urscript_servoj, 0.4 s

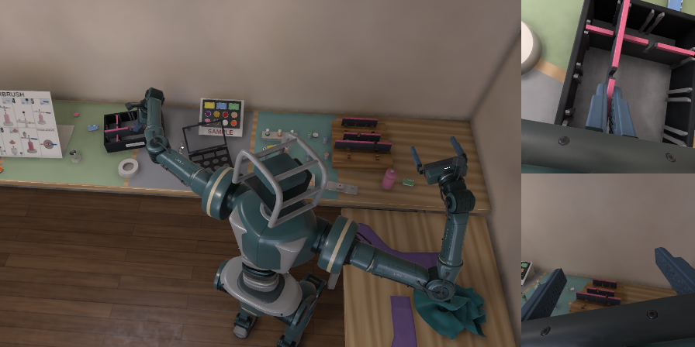R joints 29 77 34 113 -70 66 -14, 385 -356 1344, 82 57 -7, 56 -79 24, 110. L joints 60 79 -59 45 -129 90 94, 278 812 918, -35 43 -83, 78 63 0, 5. Torso joints 359. Base. Camera -608 -288 2424, 50 27 -82, 46 -89 -1
servoj([0.5054, 1.3413, 0.5924, 1.9703, -1.2193, 1.1578, -0.2431]) # right
rq_move(0) # right
servoj([1.0495, 1.3873, -1.0306, 0.7879, -2.2432, 1.5653, 1.6381]) # left
rq_move(243) # left
set_torso([0.359])
set_base([0.000, 0.000, 0.0000])

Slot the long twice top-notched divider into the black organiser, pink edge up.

servoj([1.0222, 1.3839, -1.0362, 0.7854, -2.2249, 1.5427, 1.6526]) # left
rq_move(255) # left
set_base([0.000, 0.000, 0.0002])
